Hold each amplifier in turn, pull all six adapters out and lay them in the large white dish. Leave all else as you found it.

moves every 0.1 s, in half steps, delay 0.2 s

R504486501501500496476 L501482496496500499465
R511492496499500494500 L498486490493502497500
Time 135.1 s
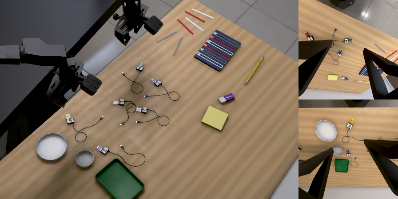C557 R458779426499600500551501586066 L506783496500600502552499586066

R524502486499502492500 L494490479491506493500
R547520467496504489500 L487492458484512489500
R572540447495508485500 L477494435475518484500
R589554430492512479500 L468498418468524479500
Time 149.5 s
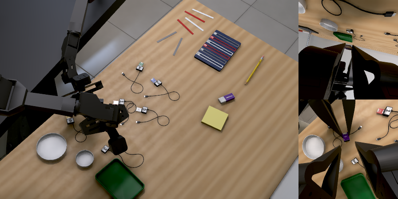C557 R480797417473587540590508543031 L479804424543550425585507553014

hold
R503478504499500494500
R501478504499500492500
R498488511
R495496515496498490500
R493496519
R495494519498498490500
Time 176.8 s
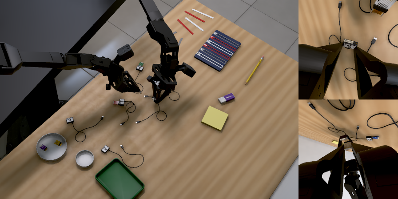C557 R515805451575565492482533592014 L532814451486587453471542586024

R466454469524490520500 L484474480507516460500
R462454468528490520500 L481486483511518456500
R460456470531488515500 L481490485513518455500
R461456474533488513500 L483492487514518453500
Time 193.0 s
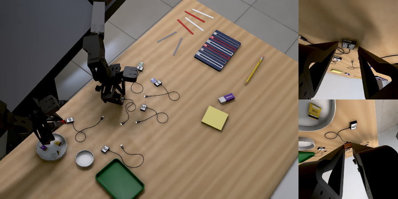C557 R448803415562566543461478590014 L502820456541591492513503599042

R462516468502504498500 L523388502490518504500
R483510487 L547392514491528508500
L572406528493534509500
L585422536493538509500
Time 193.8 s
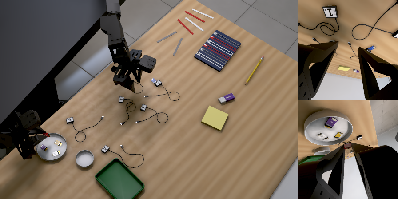C557 R441806410563565542463478590014 L518808465527595484549501587042

L577452535495542509500
L566476531498536511500
L553498525499528508500
L533504515499516506500
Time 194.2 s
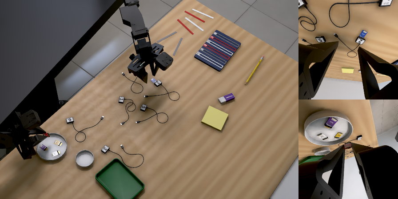C557 R441806410563565542463478590014 L528807472517597482567502574042

L517502505
L506500499
hold
hold
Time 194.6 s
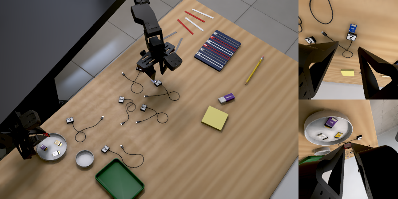C557 R441806410563565542463478590014 L532809474513597481572504570042

L502492498
hold
hold
hold
hold
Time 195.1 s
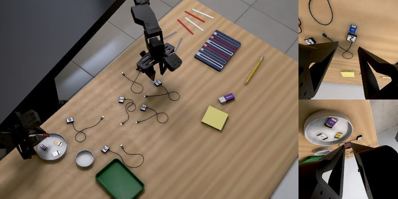C557 R441806410563565542463478590014 L532810474513597481572504570042

R506500497502498498500 L504496497
R510504496502494498500 L508504497
R511514496503490495500 L510518500
R511520494503486495500 L514528502
R509526494505484495500 L517534503496498499500
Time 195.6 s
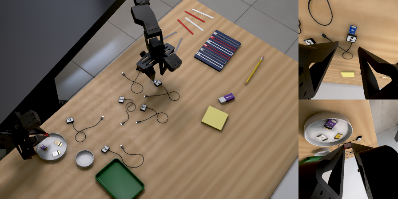C557 R441808410562565544461477589014 L532811474513597481572504569042

R509526494506486497500 L516532501
R509518494 L512524500
R510510496503494495500 L508514497
R510502496501496496500
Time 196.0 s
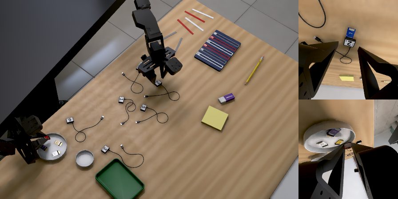C557 R441813410559563550454475585014 L534818475513597481572504570042

hold
hold
hold
R507492495500500498510 L503490495498500498460
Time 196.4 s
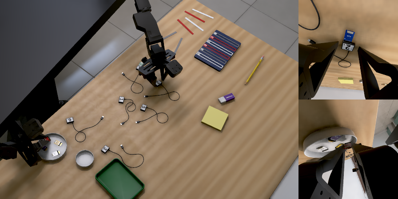C557 R442814410558563552452475584014 L534820475513597481571504570042

R507492495500500498508 L503490495498500498460
R509492494 L503490495498500498466
hold
hold
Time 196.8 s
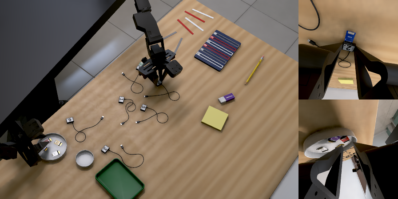C557 R441814410557563553452474584022 L534820475513597481571504570024

hold
R505480495499500496500 L507458491493500497500
R503468495 L505432485489500496500
R503448493 L505418485489496498500
R507432495497498494500 L503412483490490502500
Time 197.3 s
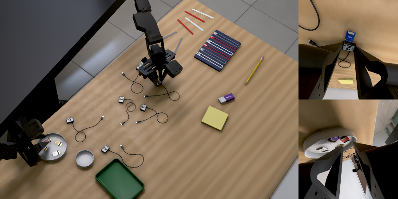C557 R441813410557563553452473584022 L534820475513597481571504570024

R522430512496498501500 L501432484495480509500
R542436533495498507509 L498460488501470516500
R567454557492500514500 L496476490502464522500
R582468575489502518500 L495492495506460523500
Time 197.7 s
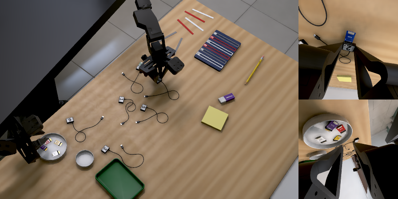C557 R443805412554566553455470584031 L533814474509598483563507578024

R589476578485504519500 L495486495504458524500
R588480576483506517500 L494480491504458524500
R583484569480508512500 L494478491504460524500
R580484563479510508500 L494476491504460524500
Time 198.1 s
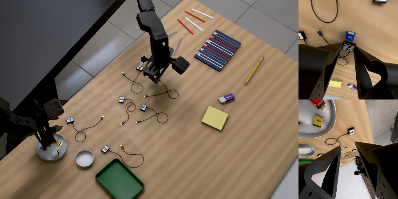C557 R454803423547574548462468587031 L532815474500599489544510589024

R577484558478510504500 L495476493504460524500
R575484556478510502500 L494476491504460524500
R572484550477512498500 L496476490502464522500
R571484548477512496500 L496478490501472516500
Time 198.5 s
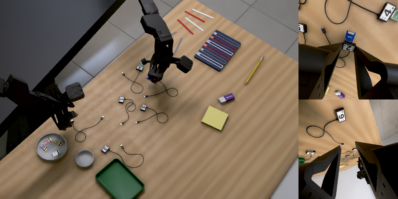C557 R465802433544582537472474592031 L530814474488599492521510597024

R569484547477512494500 L501478492500482510500
R569484547476512492500 L503480491497490505500
R569484547478514490500
R572484550477516486500
